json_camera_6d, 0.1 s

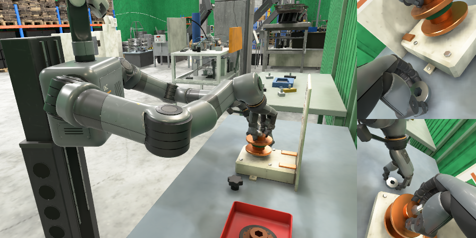R 286 53 906, 5 94 35, 77 -26 59, 33, tips 17 20 123, 26 70 124, 6 69 124, -14 43 57. L 332 115 1072, 2 94 33, -71 -22 67, 39, tips 16 -17 123, 26 -72 125, 6 -71 124, -13 -41 64. Base. Camera 501, -4 -94 -34
{"right": {"position": [0.286, 0.053, 0.906], "rotation": [-0.642, -0.238, 0.729, 0.765, -0.259, 0.589], "gripper": 0.033, "thumb": [0.017, 0.020, 0.123], "index": [0.026, 0.070, 0.124], "middle": [0.006, 0.069, 0.124], "ring": [-0.014, 0.043, 0.057]}, "left": {"position": [0.332, 0.115, 1.072], "rotation": [-0.707, 0.246, -0.663, -0.707, -0.219, 0.672], "gripper": 0.039, "thumb": [0.016, -0.017, 0.123], "index": [0.026, -0.072, 0.125], "middle": [0.006, -0.071, 0.124], "ring": [-0.013, -0.041, 0.064]}, "base": [0.000, 0.000, 0.000]}

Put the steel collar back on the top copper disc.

{"right": {"position": [0.286, 0.054, 0.906], "rotation": [-0.642, -0.238, 0.729, 0.766, -0.258, 0.589], "gripper": 0.018, "thumb": [0.022, 0.058, 0.110], "index": [0.024, 0.049, 0.118], "middle": [0.006, 0.050, 0.117], "ring": [-0.013, 0.043, 0.057]}, "left": {"position": [0.332, 0.115, 1.072], "rotation": [-0.707, 0.247, -0.663, -0.707, -0.221, 0.671], "gripper": 0.024, "thumb": [0.020, -0.051, 0.114], "index": [0.024, -0.054, 0.120], "middle": [0.006, -0.054, 0.119], "ring": [-0.013, -0.041, 0.061]}, "base": [0.000, 0.000, 0.000]}
